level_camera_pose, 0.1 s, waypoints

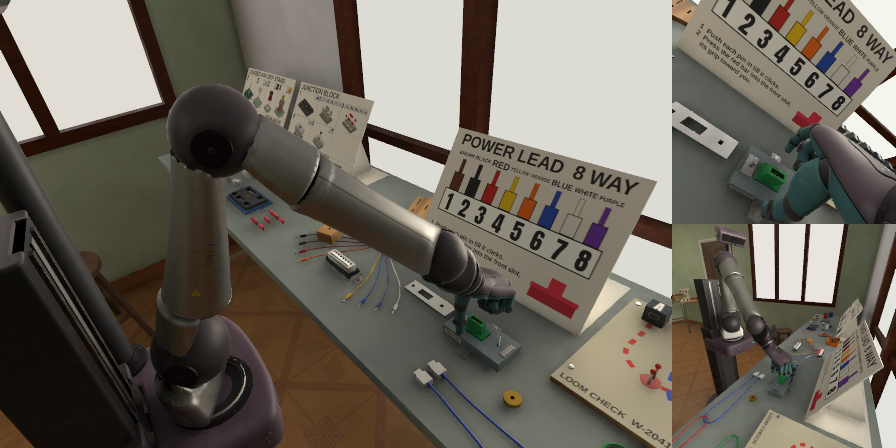R 191 590 568, 1 100 1, 83 -1 56, 49, tips 15 0 124, 15 86 121, 6 43 74, -10 41 66, -21 39 59. Base. Camera 650, -7 53 84, 99 12 0
R548647392501600501583499556049t500500500i500500500m500500500r500500500l500500500 B500500500

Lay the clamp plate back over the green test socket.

R546644395501600501583498556037t500511489i500496493m500501500
